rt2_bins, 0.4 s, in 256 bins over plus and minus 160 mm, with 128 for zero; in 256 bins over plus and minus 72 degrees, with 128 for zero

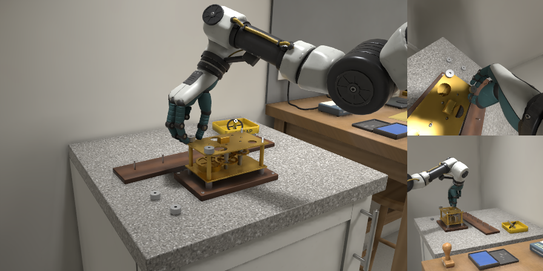R 575 -329 974, 0 -1 -100, 48 88 0, 22, tips 15 28 124, 24 65 125, 6 65 126, -10 40 66, -22 40 59. Base. Camera 200 306 1227, 45 -83 -32, -88 -48 0

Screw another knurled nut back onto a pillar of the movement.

0 129 128 128 128 128 147 225 128 130 128 128 125 128 128 126 128 128 128 128 128 127 128 128 128 128
